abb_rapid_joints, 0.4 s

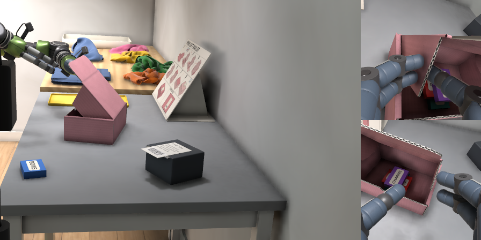R joints -10 -20 127 45 -69 47, 484 -65 1006, 84 21 -50, 37 -90 23, 36, tips 0 -27 145, 12 26 147, -12 26 146. L joints 9 -7 93 84 -66 33, 578 135 920, 83 -32 -46, -16 -92 35, 0, tips 0 10 145, 12 -5 143, -12 -10 146. Torso joints 696. Base. Camera 953 -1481 1284, -4 96 -28, 100 6 7
T_ROB_R: MoveAbsJ [-10.4,-20.1,126.7,44.8,-68.8,47.0], vmax, fine, tool0;
T_ROB_R: g_MoveTo 35.5;
T_ROB_R: Set_thumb [0.0,-26.8,145.2];
T_ROB_R: Set_index [11.5,26.0,146.7];
T_ROB_R: Set_middle [-11.5,25.6,146.2];
T_ROB_L: MoveAbsJ [8.9,-7.5,93.1,84.0,-66.1,33.4], vmax, fine, tool0;
T_ROB_L: g_MoveTo 0.0;
T_ROB_L: Set_thumb [0.0,9.6,144.5];
T_ROB_L: Set_index [11.5,-5.0,143.0];
T_ROB_L: Set_middle [-11.5,-9.9,146.0];
Set_torso [696.4];
Set_base [0.0,0.0,0.0];

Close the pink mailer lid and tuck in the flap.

T_ROB_R: MoveAbsJ [-20.9,-17.9,131.0,24.4,-75.6,49.1], vmax, fine, tool0;
T_ROB_R: g_MoveTo 35.3;
T_ROB_R: Set_thumb [0.0,-26.9,145.1];
T_ROB_R: Set_index [11.5,25.6,146.8];
T_ROB_R: Set_middle [-11.5,25.1,146.2];
T_ROB_L: MoveAbsJ [8.9,-7.4,92.9,84.0,-66.2,33.4], vmax, fine, tool0;
T_ROB_L: Set_thumb [0.0,3.1,141.2];
T_ROB_L: Set_index [11.5,1.2,140.3];
T_ROB_L: Set_middle [-11.5,-6.7,145.0];
